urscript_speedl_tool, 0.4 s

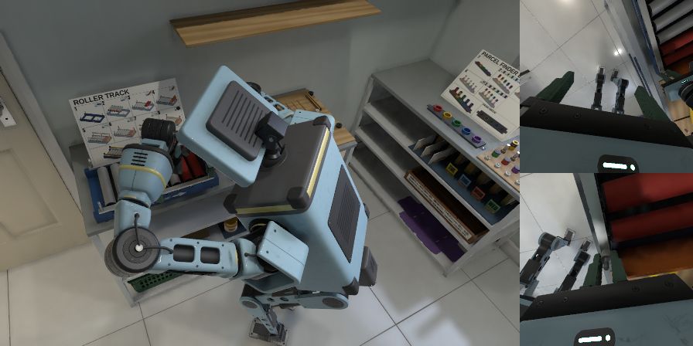R -125 1033 896, 0 100 0, -45 0 89, 17. L -216 815 653, 0 100 0, 32 0 95, 110. Base. Camera 1880, 5 75 66, 100 -7 0

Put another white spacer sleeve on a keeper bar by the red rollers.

speedl(in_tool([0.000, 0.000, 0.000, 0.00, 0.00, 0.00]), a=5) # right
rq_move(182) # right
speedl(in_tool([0.000, 0.000, 0.000, 0.00, 0.00, 0.00]), a=5) # left
rq_move(0) # left
set_base([0.000, 0.000, 0.000])
